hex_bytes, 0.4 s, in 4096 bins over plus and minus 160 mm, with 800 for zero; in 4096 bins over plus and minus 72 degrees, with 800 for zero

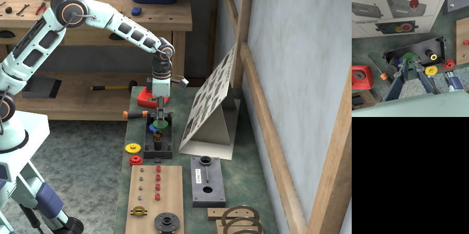R -31 964 1416, -1 100 -1, 0 -1 -100, 15. Base. Camera 1051, 1 56 83, 100 -3 0

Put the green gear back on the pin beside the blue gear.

8017FD87D800800800FFC800800800
